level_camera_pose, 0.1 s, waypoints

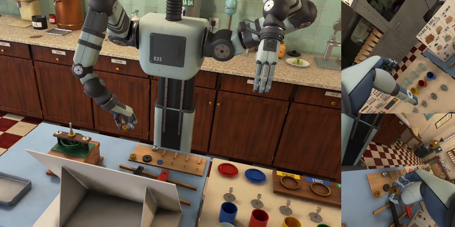R -139 621 944, 0 100 1, 97 0 24, 18, tips 13 25 105, 20 55 105, 5 56 105, -8 36 47. L 262 331 762, 0 100 0, 25 0 97, 81, tips 13 10 103, 18 -89 104, 3 -89 105, -11 -90 102. Base. Camera 776, 3 51 86, 100 -6 0
R465655486500600501597500524018t500500500i500500500m500500500r500500500 L566583440500600500525500597081t500500500i500500500m500500500r500500500 B500500500

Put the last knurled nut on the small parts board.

R480668489500600501600500493003t501515496i499494498m500493498 L565583441500600500525500597081 B499499500
